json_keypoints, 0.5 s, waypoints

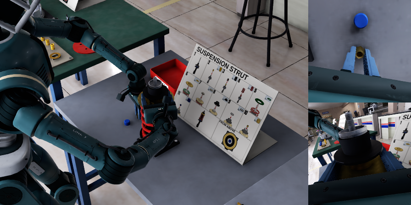R 501 0 970, 13 99 1, 99 -13 0, 80. L 473 168 758, -1 1 -100, -17 99 1, 18. Base. Camera 147 -1304 2022, 20 75 -63, 96 -29 -4
{"right": {"points": [485.5, -118.8, 969.4, 451.8, 6.8, 969.8, 550.9, -6.4, 970.2]}, "left": {"points": [473.9, 166.2, 878.0, 469.7, 186.4, 758.3, 476.0, 148.9, 757.8]}, "base": [0.0, 0.0, 0.000]}

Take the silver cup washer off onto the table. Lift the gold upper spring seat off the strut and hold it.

{"right": {"points": [485.5, -118.4, 969.7, 451.7, 7.2, 970.2, 550.9, -6.0, 970.6]}, "left": {"points": [474.1, 165.8, 877.7, 467.2, 202.0, 758.2, 479.1, 133.0, 757.2]}, "base": [-0.4, 0.1, 0.000]}
